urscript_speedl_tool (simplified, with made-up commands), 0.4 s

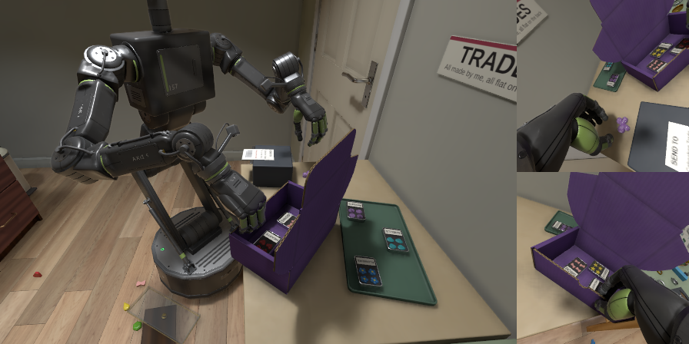R -15 417 414, 8 99 12, 85 0 -53, 0, tips 16 39 124, 21 53 125, 4 52 125, -12 50 122, -27 50 109. L 147 352 693, 3 100 2, -70 0 71, 26, tips 15 -27 124, 21 -67 125, 4 -68 126, -12 -68 122, -28 -70 110. Base. Camera 481, 0 56 83, 100 0 0

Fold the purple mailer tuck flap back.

right: speedl(in_tool([0.008, -0.021, 0.001, -0.03, 0.00, 0.13]), a=5)
right: rq_move(255)
right: set_thumb([0.000, 0.000, 0.000])
right: set_index([0.000, 0.000, 0.000])
right: set_middle([0.000, 0.000, 0.000])
right: set_ring([0.000, 0.000, 0.000])
right: set_little([0.000, 0.000, 0.000])
left: speedl(in_tool([0.000, 0.000, 0.000, 0.00, 0.00, 0.00]), a=5)
left: rq_move(186)
left: set_thumb([0.000, 0.000, 0.000])
left: set_index([0.000, 0.000, 0.000])
left: set_middle([0.000, 0.000, 0.000])
left: set_ring([0.000, 0.000, 0.000])
left: set_little([0.000, 0.000, 0.000])
set_base([0.000, 0.000, 0.000])
